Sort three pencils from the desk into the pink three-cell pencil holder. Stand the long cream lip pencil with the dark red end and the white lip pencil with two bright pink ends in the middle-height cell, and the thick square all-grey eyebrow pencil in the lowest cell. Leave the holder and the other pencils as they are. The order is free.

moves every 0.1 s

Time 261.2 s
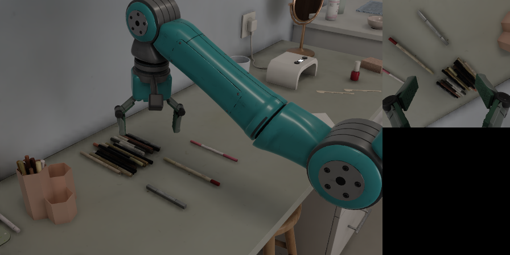C530 R476604426492599506403493479096

R501499499500500500495
R502499498501505502500
R503499495501512504491
R503500493501516505500
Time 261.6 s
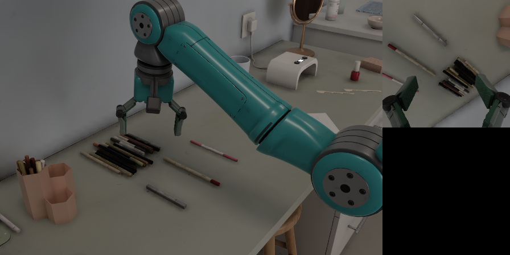C530 R477604424489599508401489491094

R503500493502517506487
R504500493501517506500
R504499493501517507495
R504498493501517507500
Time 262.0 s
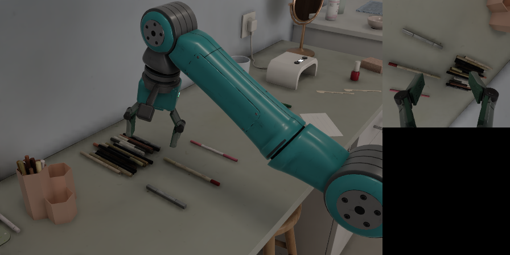C530 R478604421481597514404479517078

R505498493500517507496
R505499493500517507500
R504499492500517507496
R504498492499517508500
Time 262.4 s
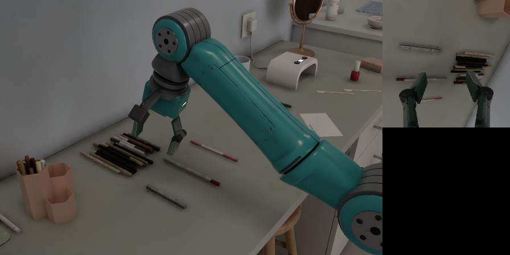C530 R480604418475595519414469541069

R505498493499516508496
R505498494499516508500
R505499493498516508496
R505499493498516509500
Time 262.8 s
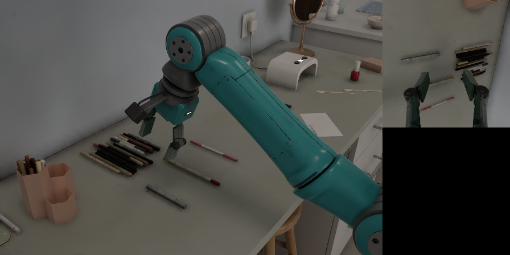C530 R482604415469592524432461562061

R505499493498516509495
R505499494498515509500
R506500493498515509496
R506500493497516509500
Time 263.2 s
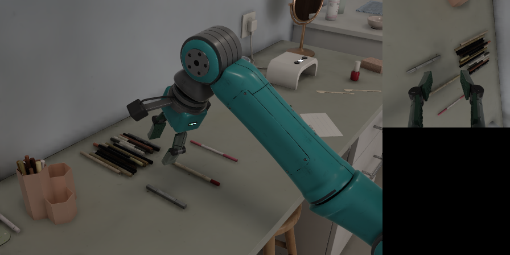C530 R484604412463588530455455577051

R505500494497515510496
R505501494497515510500
R506502493496515510496
R506503493496514510500
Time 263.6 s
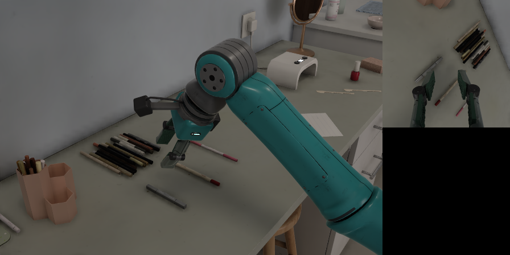C530 R486605410457583534482455587042

R506503494496514511496
R506503495496514511500
R506505495496514511496
R506506494495514511500
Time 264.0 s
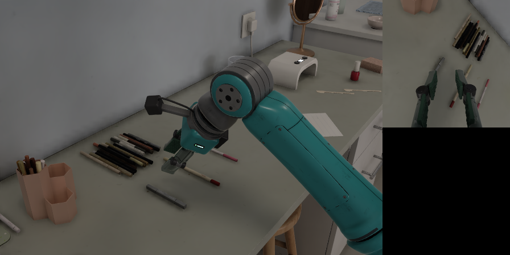C530 R489608407451578539509460591034

R506507494495513511495
R506508495495513512500
R506509495495513512500
R506510495495513512500
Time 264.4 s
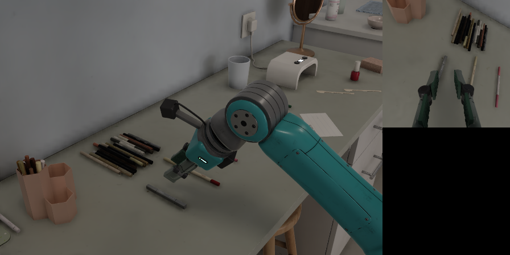C530 R491612405446572543534472590028

R506511495494512512500
R506513495494512513500
R506514495494512513500
R506515495494511513500
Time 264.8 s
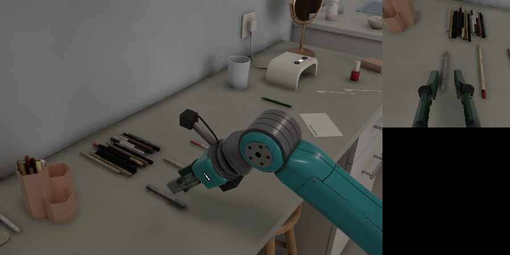C530 R493619403441566547554489583028

R506517496493511513500
R505513497495508509500
hold
R501499500500501501500
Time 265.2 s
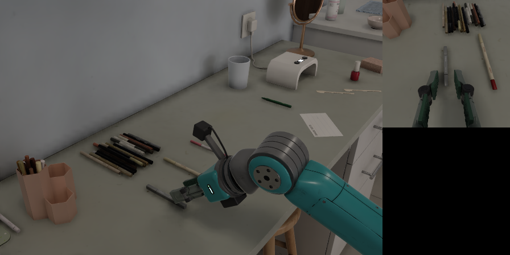C530 R495623402439562549562500578028

hold
hold
R498504501
R494511504
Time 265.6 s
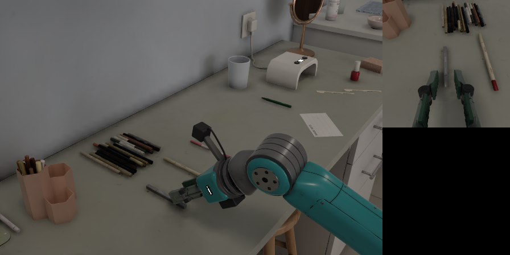C530 R494625403439562549563500578028

R494513504
R497511502
R500507501
hold
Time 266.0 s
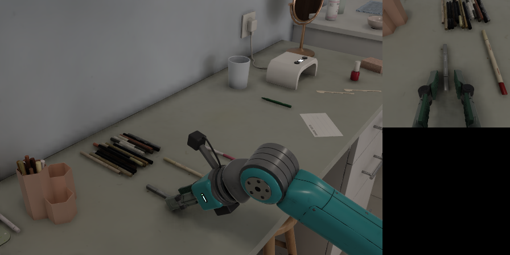C530 R492629404439562549563500578028

hold
R500499499500500500472
hold
hold
hold
